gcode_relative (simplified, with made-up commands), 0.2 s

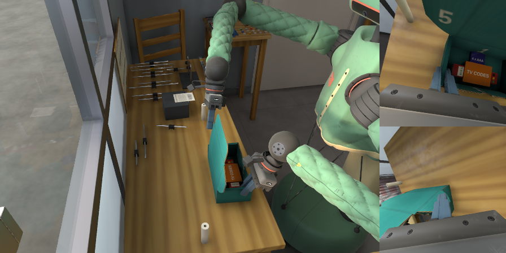R 635 302 912, 5 46 -89, 25 -86 -44, 0. L 495 522 839, 46 12 -88, 26 -97 0, 9. Camera 550 1138 1601, 15 -76 -64, -98 -17 -2

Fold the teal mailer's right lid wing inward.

T1 G91 G1 X-19.9 Y9.4 Z0.4 A-1.7 B-6.2 C-2.4 S0.0
T2 G91 G1 X-0.1 Y0.0 Z0.1 A0.0 B0.0 C0.0 S0.5
